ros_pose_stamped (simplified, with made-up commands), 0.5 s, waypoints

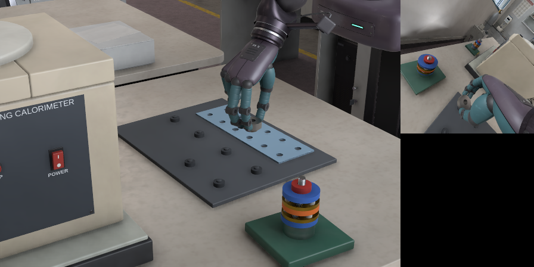R 481 201 152, 0 0 -100, 94 33 -1, 28, tips 15 24 124, 24 66 125, 7 67 125, -10 43 56, -22 42 51. Base. Camera 1063 1105 631, -42 -80 -43, -88 47 -1
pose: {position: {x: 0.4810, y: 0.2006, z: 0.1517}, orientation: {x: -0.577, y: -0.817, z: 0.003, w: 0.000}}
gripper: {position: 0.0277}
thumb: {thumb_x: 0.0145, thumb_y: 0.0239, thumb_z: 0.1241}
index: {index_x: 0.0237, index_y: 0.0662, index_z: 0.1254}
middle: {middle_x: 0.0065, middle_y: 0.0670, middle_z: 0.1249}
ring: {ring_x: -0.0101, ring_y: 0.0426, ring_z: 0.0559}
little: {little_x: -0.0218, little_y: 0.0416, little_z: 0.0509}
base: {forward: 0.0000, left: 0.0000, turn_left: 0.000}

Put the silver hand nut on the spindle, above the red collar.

pose: {position: {x: 0.4929, y: 0.3357, z: 0.1589}, orientation: {x: -0.547, y: -0.837, z: 0.002, w: 0.002}}
gripper: {position: 0.0129}
thumb: {thumb_x: 0.0164, thumb_y: 0.0386, thumb_z: 0.1204}
index: {index_x: 0.0223, index_y: 0.0573, index_z: 0.1228}
middle: {middle_x: 0.0064, middle_y: 0.0612, middle_z: 0.1230}
ring: {ring_x: -0.0101, ring_y: 0.0425, ring_z: 0.0559}
little: {little_x: -0.0215, little_y: 0.0417, little_z: 0.0512}
base: {forward: -0.0001, left: -0.0002, turn_left: 0.000}
